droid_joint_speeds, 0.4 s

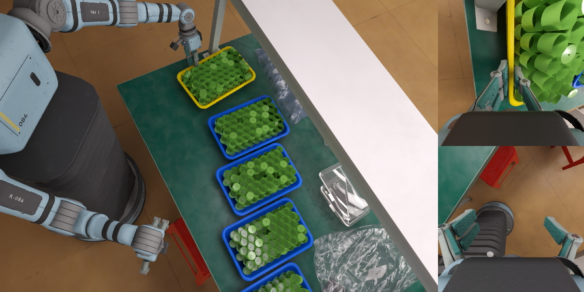R joints 34 0 81 0 -115 0, 454 -212 150, 0 0 -100, 0 -100 0, 120. L joints 21 46 33 69 -66 3, 357 532 39, 29 -21 -93, 74 -57 36, 11. Torso joints 416. Camera 547 -257 1219, 1 37 -93, 95 27 11

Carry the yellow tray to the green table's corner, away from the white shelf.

[0.00, 0.00, 0.01, 0.01, 0.00, 0.00, 0.00, -0.20, 0.03, 0.28, 0.06, 0.01, 0.18, 1.00, 0.000]
